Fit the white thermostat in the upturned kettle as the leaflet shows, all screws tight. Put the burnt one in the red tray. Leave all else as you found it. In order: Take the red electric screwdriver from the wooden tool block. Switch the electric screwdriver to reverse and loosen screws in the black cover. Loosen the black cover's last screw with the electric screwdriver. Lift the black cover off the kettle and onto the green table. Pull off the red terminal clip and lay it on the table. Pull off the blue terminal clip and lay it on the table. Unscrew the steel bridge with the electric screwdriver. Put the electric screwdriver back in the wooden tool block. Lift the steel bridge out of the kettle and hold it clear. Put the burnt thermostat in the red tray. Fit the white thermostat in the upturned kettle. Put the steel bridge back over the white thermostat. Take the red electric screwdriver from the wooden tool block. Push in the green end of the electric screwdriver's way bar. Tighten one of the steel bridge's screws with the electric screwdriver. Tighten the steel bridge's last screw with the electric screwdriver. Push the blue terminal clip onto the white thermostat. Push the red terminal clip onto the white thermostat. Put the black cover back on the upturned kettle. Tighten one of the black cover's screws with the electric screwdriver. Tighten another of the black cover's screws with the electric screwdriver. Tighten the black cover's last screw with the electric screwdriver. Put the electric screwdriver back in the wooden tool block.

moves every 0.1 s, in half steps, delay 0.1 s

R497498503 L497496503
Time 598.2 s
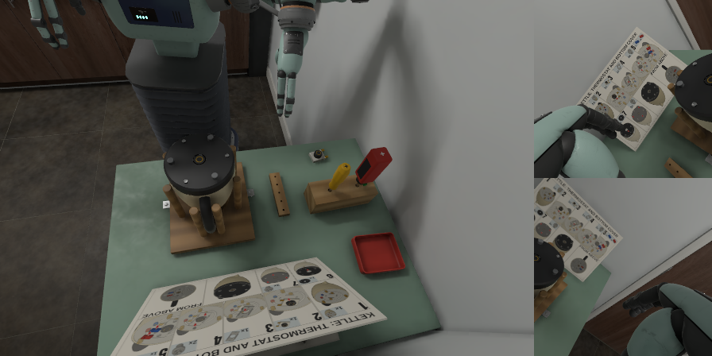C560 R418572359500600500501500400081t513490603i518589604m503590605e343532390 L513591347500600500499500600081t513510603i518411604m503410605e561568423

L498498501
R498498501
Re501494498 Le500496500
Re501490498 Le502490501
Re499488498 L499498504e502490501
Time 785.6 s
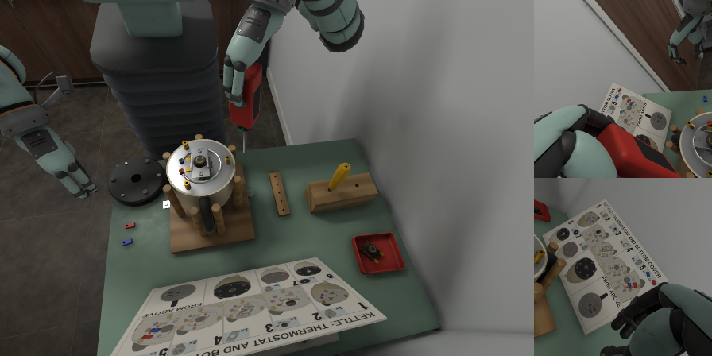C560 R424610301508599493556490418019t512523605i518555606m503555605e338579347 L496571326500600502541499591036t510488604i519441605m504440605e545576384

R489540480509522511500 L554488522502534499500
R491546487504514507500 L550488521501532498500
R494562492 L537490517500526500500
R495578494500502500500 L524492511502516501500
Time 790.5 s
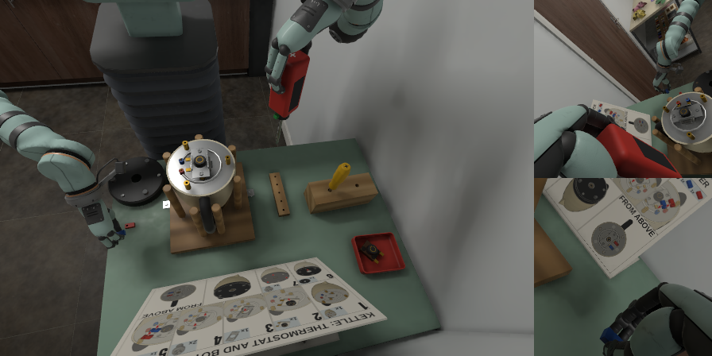C560 R422655293502600500533500406008t512529605i518548606m504550605e351597355 L512569332501600502569498572036t511488604i519440605m504440605e550576393

R508402509501510496500e490480484
R506400508501510496500
R506400508503510497500
R508402509503510497500
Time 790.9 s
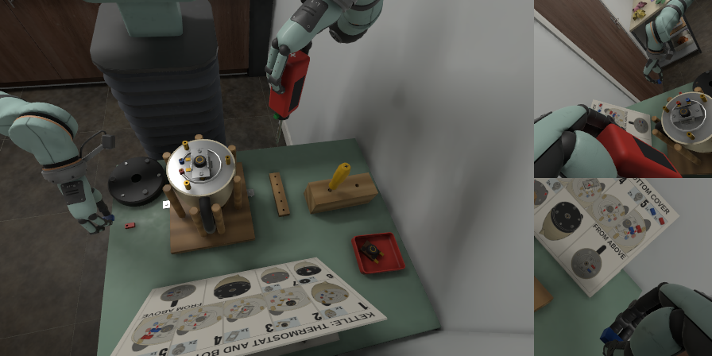C560 R423633295505600501526499403008t512529605i518548606m504550605e348593352 L512569332501600502569498572036t511488604i519440605m504440605e550576393

R514412515501510496500
R525424522501510496500
R539450537
R556472550
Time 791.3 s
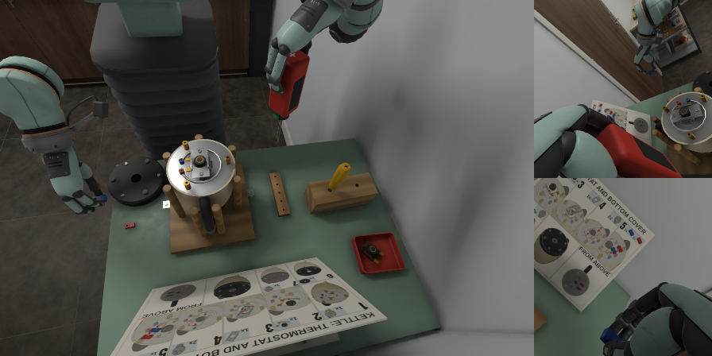C560 R428616299508600501518500402008t512529605i518548606m504550605e351590348 L512569332501600502569498572036t511488604i519440605m504440605e550576393

R566490559
R571498563t503512496e561516499
R570500565
R570502567
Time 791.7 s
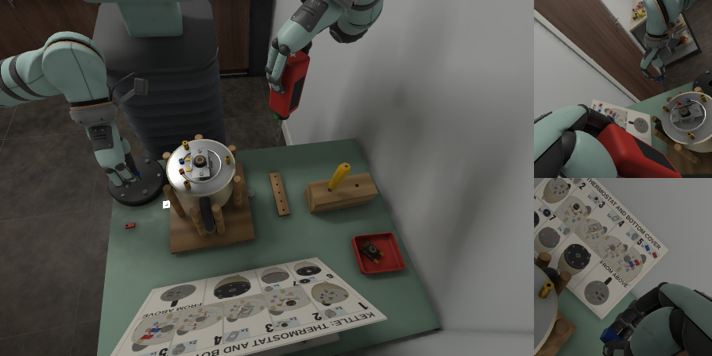C560 R443614311508600501518500402008t513529605i518548606m504549605e363594347 L512569332501600502569498572036t511488604i519440605m504440605e550576393

R570502567
R565502561501500498500
R546508543
R524514526
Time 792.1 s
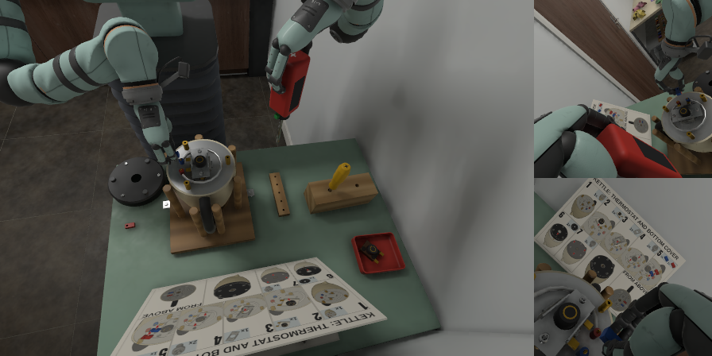C560 R459616325508600502518500402007t513529605i518548606m504549605e379598351 L512569332501600502569498572036t511488604i519440605m504440605e550576393

R509520513e502498499
R499522504 L496494501
R496512501
hold
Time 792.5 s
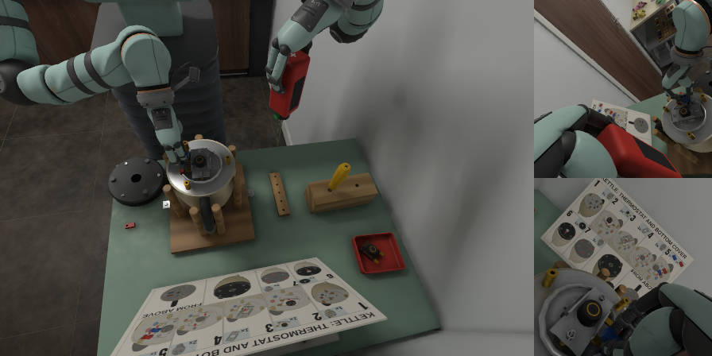C560 R461620327508600502518500402007t513529605i518548606m504549605e381599352 L512569332501600502569498572036t511488604i519440605m504440605e550576392

R498496501
hold
hold
hold
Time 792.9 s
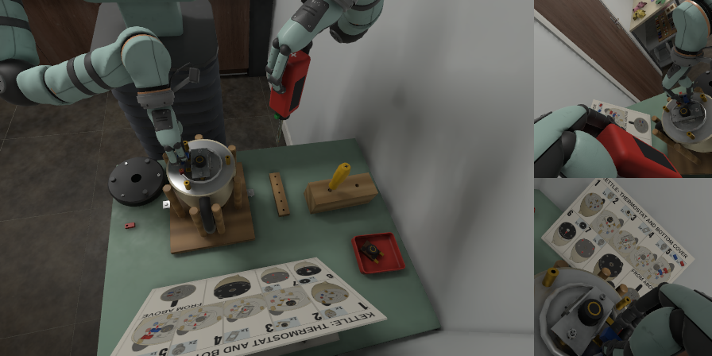C560 R461620327508600502518500402007t513529605i518548606m504549605e381599352 L512569332501600502569498572036t511488604i519440605m504440605e550576393

R495498503498502499500
R495500503497502497500
R495502503
R495504503
R497504503
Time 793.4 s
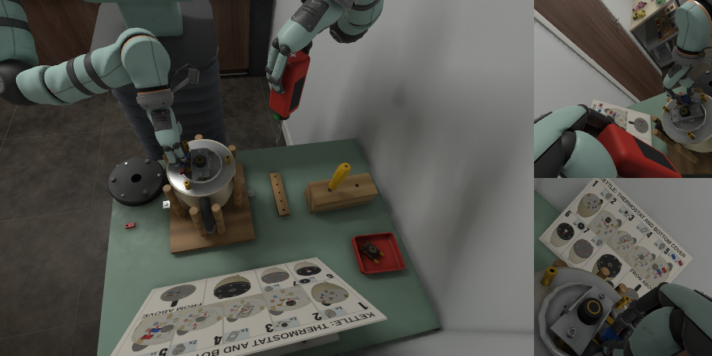C560 R460621327509600500518499402007t513529605i518548606m504549605e380599353 L512569332501600502569498572036t511488604i519440605m504440605e550576393

R498504501
Rt501512496
hold
hold
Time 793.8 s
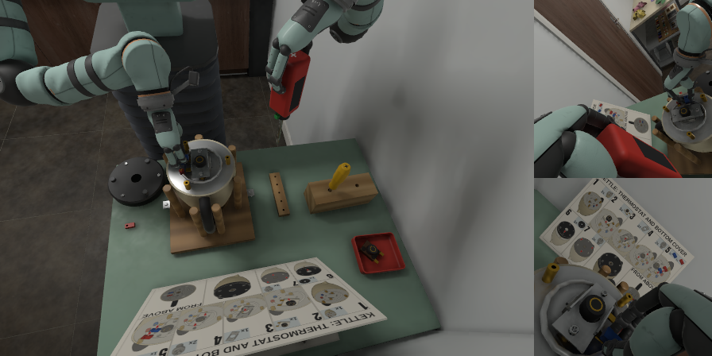C560 R460622327509600500518498402007t513529605i518548606m504549605e380599353 L512569332501600502569498572036t511488604i519440605m504440605e550576393

hold
hold
R498500501t501517494i499488496m500495498
R498502501t502521492i499486494m500494497
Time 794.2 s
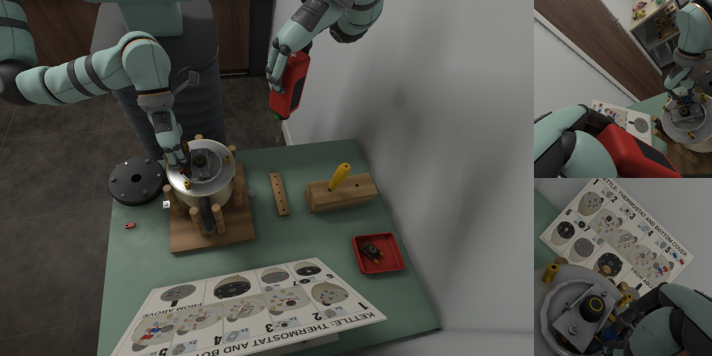C560 R460622327509600500518499402007t513529605i518548606m504549605e380599353 L512569332501600502569498572036t511488604i519440605m504440605e550576393

R497504503i499485494
R497508503
R498510501
R496512501
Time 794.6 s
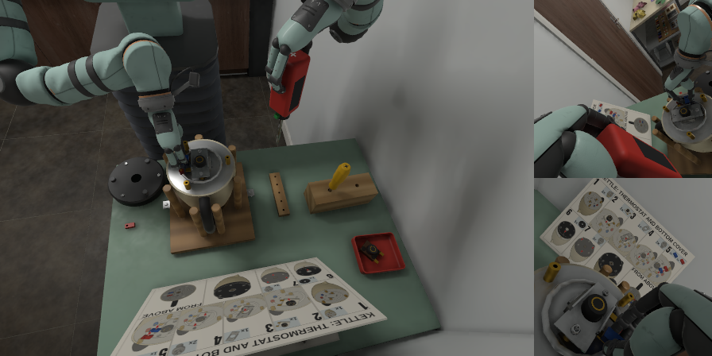C560 R461623327510600500518498402006t513529604i517548606m504548604e379599353 L512569332501600502569498572036t511488604i519440605m504440605e550576393

R496514501
R498516501
R496516501
R496514501
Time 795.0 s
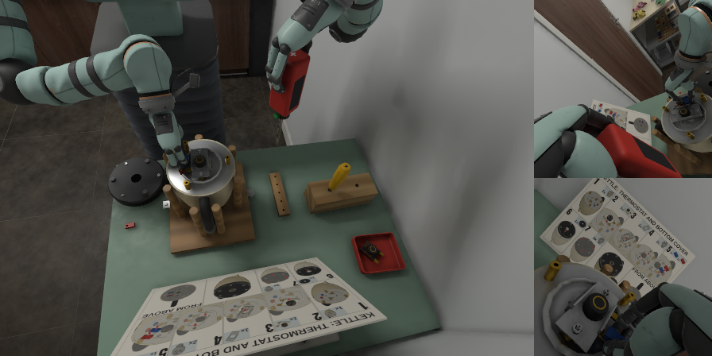C560 R461624327510600500518498402006t513529604i517548606m504548604e379599353 L512569332501600502569498572036t511488604i519440605m504440605e550576392

hold
hold
R496506501t501518493i500487494m500495498
R496500501t501514495i500489496m500497499
R498496501t500511496i500491497m500498499
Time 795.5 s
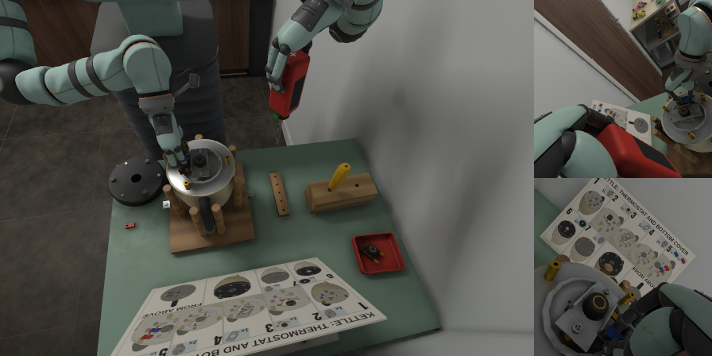C560 R460624327510600500518498402007t513529605i517548606m503548604e379599353 L512569332501600502569498572036t511488604i519440605m504440605e550576392

R498494501t500504499i501496499m500500501
R497494503t500504499i501497499
R497494503
R497492503m500499499
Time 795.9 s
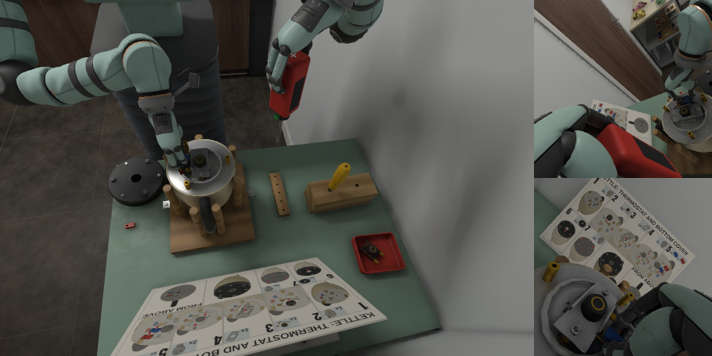C560 R460623327509600500517499402009t513528605i518549606m503550606e379600353 L512569332501600502569498572036t511488604i519440605m504440605e550576392

R497490503
R497488503
R497488503
R498488501
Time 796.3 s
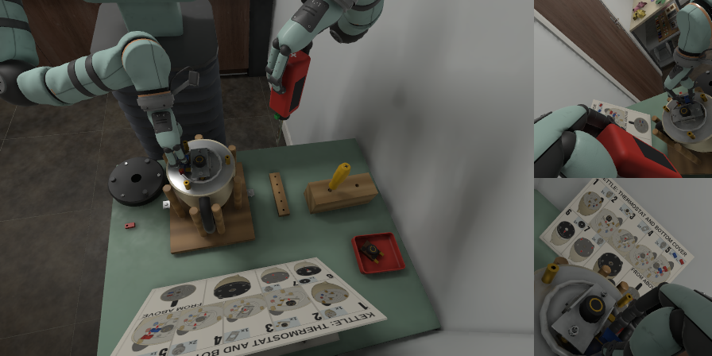C560 R460622327509600500517499402009t513528605i518549606m503549605e380600353 L512569332501600502569498572036t511488604i519440605m504440605e550576393

R498488501
R497488503
R498490501
hold
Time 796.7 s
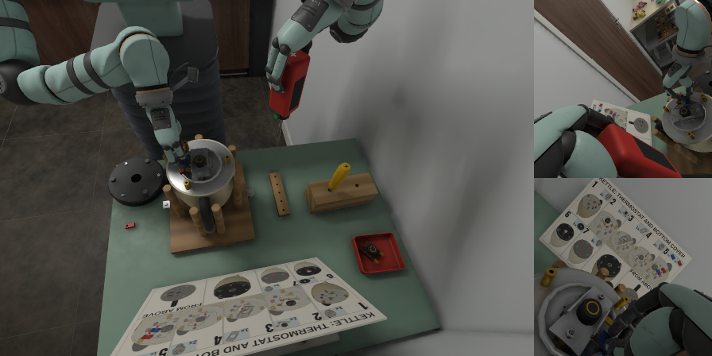C560 R460620327509600500518499402003t513532604i518545605m503549605e380600353 L512569332501600502569498572036t511488604i519440605m504440605e550576393

Rt500499501i500499501m500499501
Rt500502501i500497501m500496501
Ri500496500
Rt500505500m500494500
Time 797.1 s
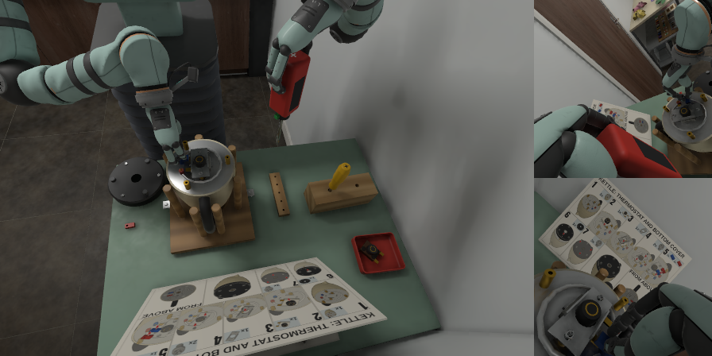C560 R460620327509600500518499402001t513532605i518544606m503547606e380600353 L512569332501600502569498572036t511488604i519440605m504440605e550576393

Rt500503499i499496499m500498499
R494490500t500502499i500498499m500501499e498494493
R485476495t500496499i500504500m500506499e497492491
R463472483499498502500t500491500i500510500m500510500e478492489
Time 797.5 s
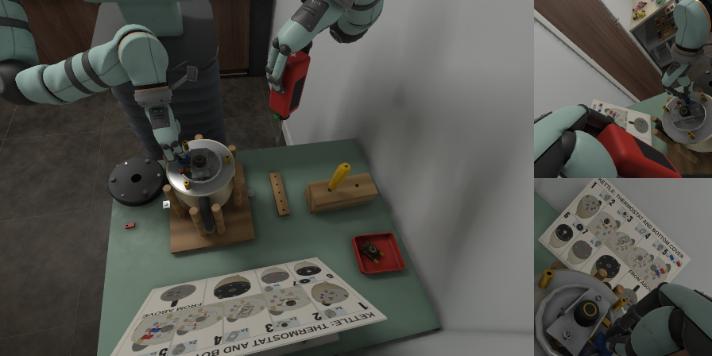C560 R460619327509600500518499402000t513534605i518542605m503544605e380599353 L512569332501600502569498572036t511488604i519440605m504440605e550576393

R435480466500496506500t500490500i501512500m500510501e448488484
R416486454500496506500i500509500e428482483
R410488452500496506500i500505500e421478485
R412490453500496506500m500501500e422476489
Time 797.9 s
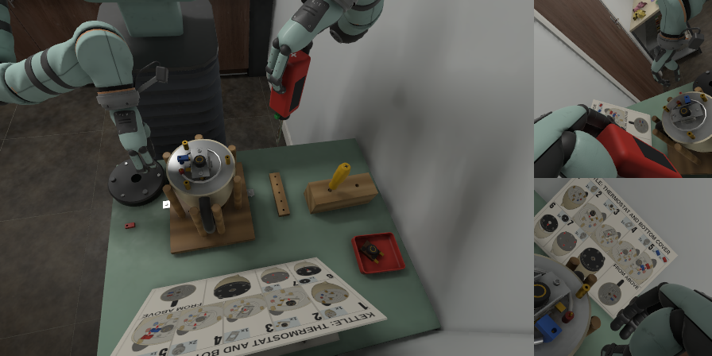C560 R445615318506600500520499402017t513524604i518554605m503555605e369597350 L512569332501600502569498572036t511488604i519440605m504440605e550576393

R414494453500496506500e425474492
R425506459498496506500
R441526468498498506500
R456552479
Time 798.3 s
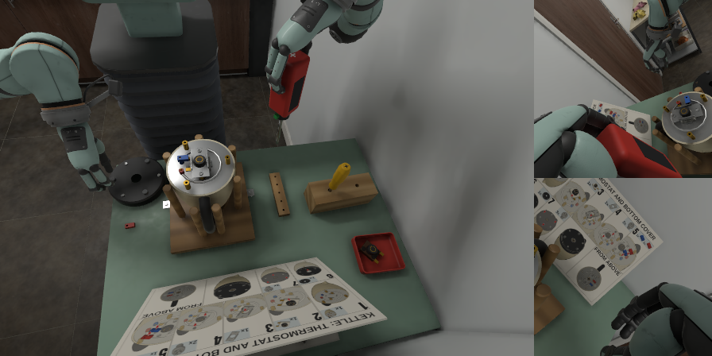C560 R428616308501600500523500403019t513523604i518555605m503555605e352592349 L512569332501600502569498572036t511488604i519440605m504440605e550576393

R474578490
R485590495
R489596497
R490598497
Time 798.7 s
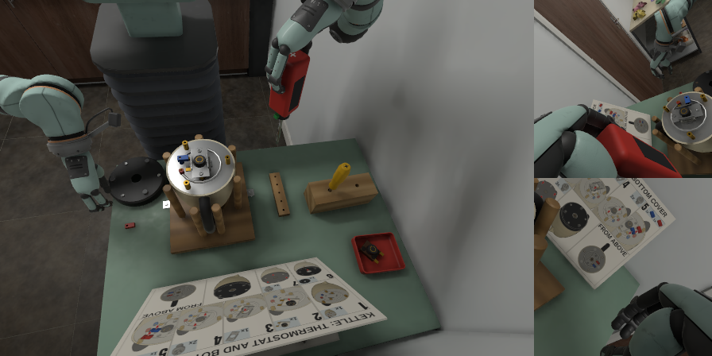C560 R422634305500600500523500403019t513523604i518555605m503555605e347595354 L512569332501600502569498572036t511488604i519440605m504440605e550576393

R490598499e503516518
R490596499e509514513
R490592497
R492576498
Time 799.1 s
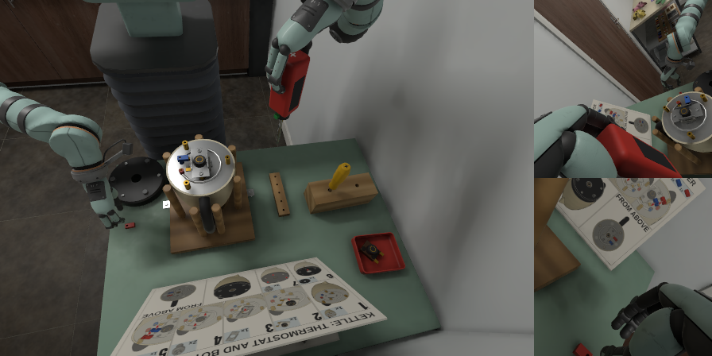C560 R420656304500600500523500403019t513523604i518555605m503555605e347599358 L512569332501600502569498572036t511488604i519440605m504440605e550576393

R496550501
R497526503
hold
R499500502
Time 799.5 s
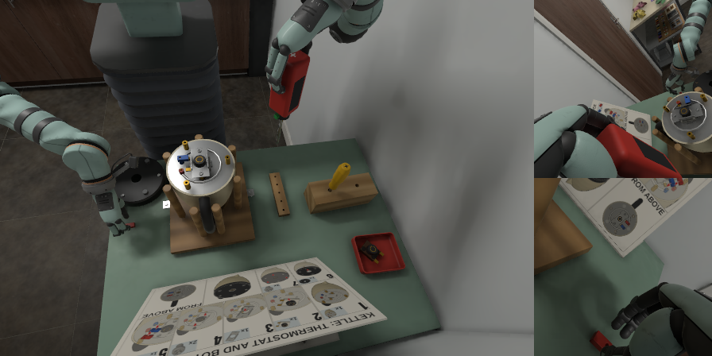C560 R419667304500600500523500403019t513523604i518555605m503555605e350601360 L512569332501600502569498572036t511488604i519440605m504440605e550576393

hold
hold
R499506502500498500500 Lm500512495
R500516500500496500500
R500518500500494500500
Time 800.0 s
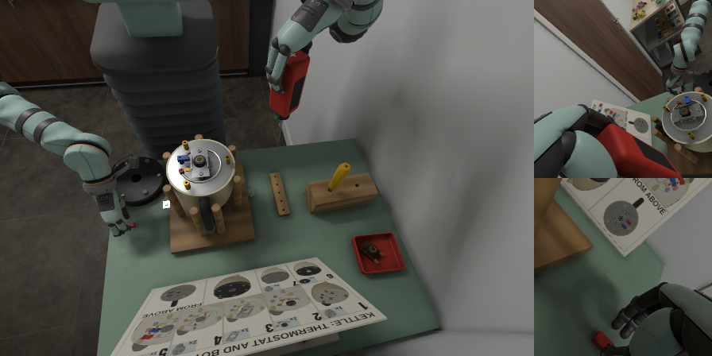C560 R419668304500600500524500403019t513523604i518555605m503555605e350602360 L512569332501600502569498572036t511488604i519440605m504440605e550576393

R500516500
R499508502498498499500
hold
R499498502
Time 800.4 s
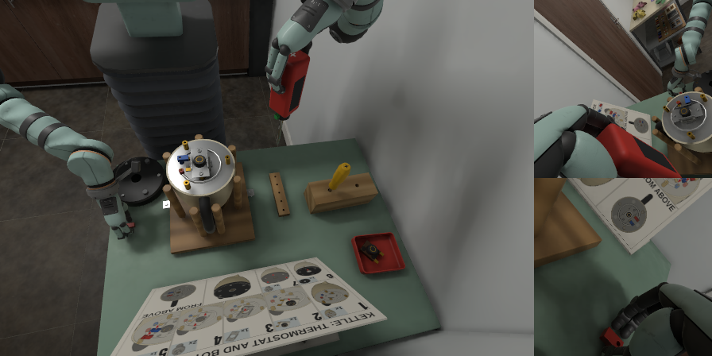C560 R420671303500600500527500404019t513523604i518555605m503555605e352602360 L512569332501600502569498572036t511488604i519440605m504440605e550576393

Rt500503500i500497500m500497500
Rt500505500i500495500m500495500
Ri500495500m500495500
Rt500505500i500494500m500495500
Rt500504500i500494500m500495500
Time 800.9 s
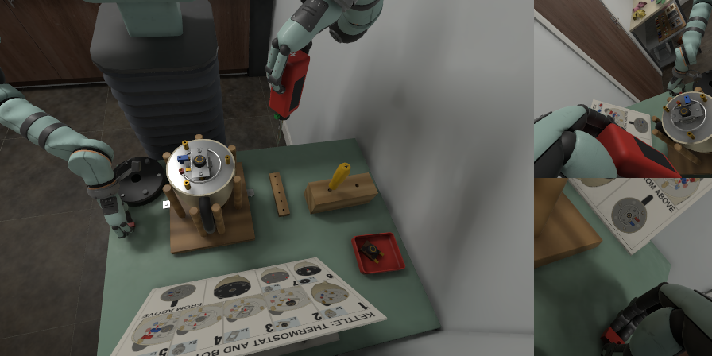C560 R420672303500600500527500404012t513527604i518551606m503551605e352602360 L512569332501600502569498572036t511488604i519440605m504440605e550576393

Rt500499500i500499500m500494500
Rt500504499i499497499m500499499
Rt501509497i499495497m500499498
Rt501514495i499493497m500499498
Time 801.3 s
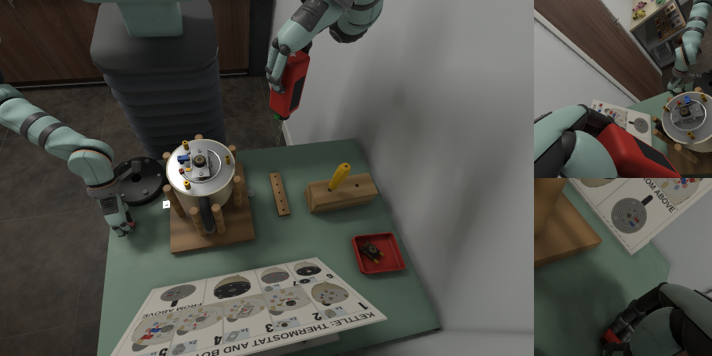C560 R420671303500600499527499404010t513526605i518549606m503547606e352602360 L512569332501600502569498572036t511488604i519440605m504440605e550576393

Rt501513496
Rm500496499
Rt501510497
hold
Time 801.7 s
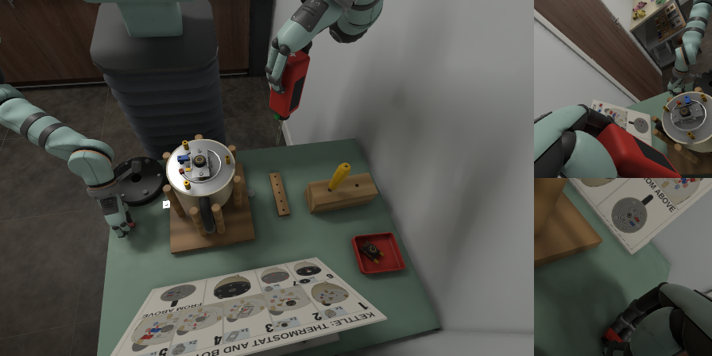C560 R420672303500600500527500404008t513529604i517549605m503549605e352602360 L512569332501600502569498572036t511488604i519440605m504440605e550576393

R498494501
R499476502
R501454502501500498500e486486490
R503428505501502496500e479480485
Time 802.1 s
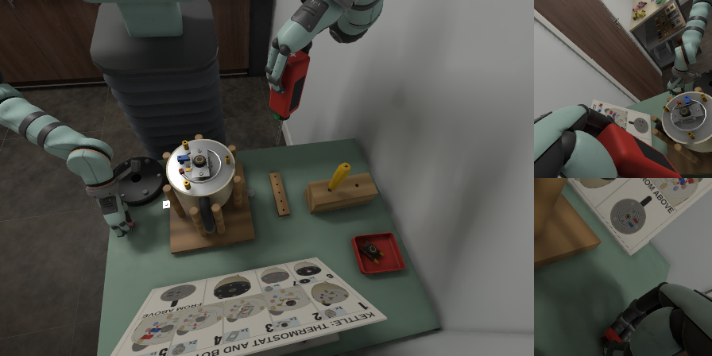C560 R420670303500600499527499404008t513528604i517549605m503549606e351602360 L512569332501600502569498572036t511488604i519440605m504440605e550576393

R505406504501504496500
R507398504501506496500
R507396504501506496500
R507396504501504496500e494478479
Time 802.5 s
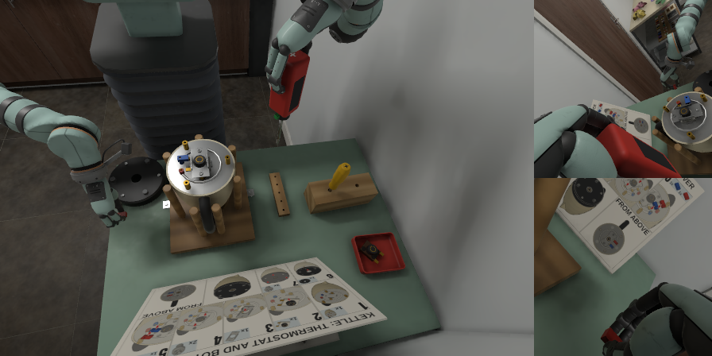C560 R421651304503600500524499403008t513528604i517549605m503549606e346598358 L512569332501600502569498572036t511488604i519440605m504440605e550576393

R507398504503504497500e497476474
R507398504503506497500e504476474
R511400505501506496500e511478472
R522412509501504496500
